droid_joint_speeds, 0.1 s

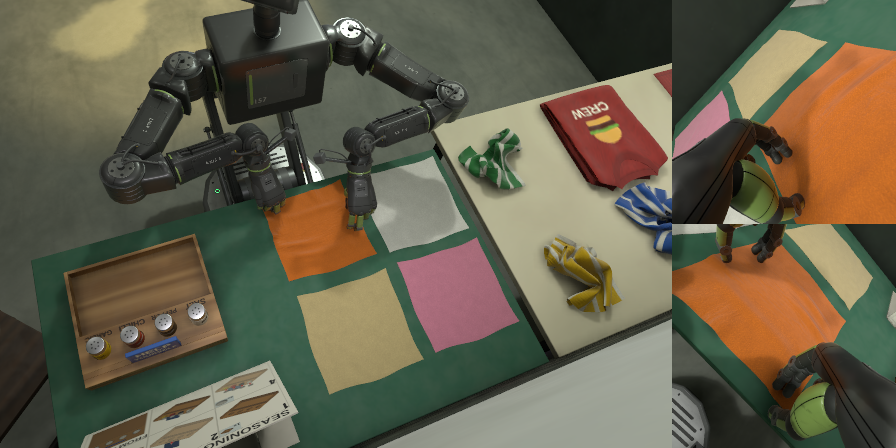R joints 92 41 -94 140 65 -86 89, 321 -94 19, -22 -4 -97, 95 20 -22, 16, tips 15 31 125, 24 63 125, 6 62 125, -10 40 66, -21 39 60. L joints 82 42 -86 126 50 -81 73, 440 95 21, -1 0 -100, -98 20 1, 44, tips 15 -17 124, 24 -77 126, 6 -77 126, -10 -40 66, -21 -39 60. Torso joints 280. Base. Camera 946 -298 1216, -37 26 -89, 37 92 11

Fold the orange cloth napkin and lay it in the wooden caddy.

[0.00, -0.01, 0.02, -0.02, 0.11, 0.01, -0.05, 0.84, 0.000, 0.000, 0.000, 0.000, 0.000, 0.000, 0.000, 0.000, 0.000, 0.000, 0.000, 0.000, 0.000, 0.000, 0.000, 0.00, 0.00, 0.00, 0.00, 0.00, 0.00, 0.00, 0.53, 0.000, 0.000, 0.000, 0.000, 0.000, 0.000, 0.000, 0.000, 0.000, 0.000, 0.000, 0.000, 0.000, 0.000, 0.000, 0.000, 0.000, 0.000, 0.00]
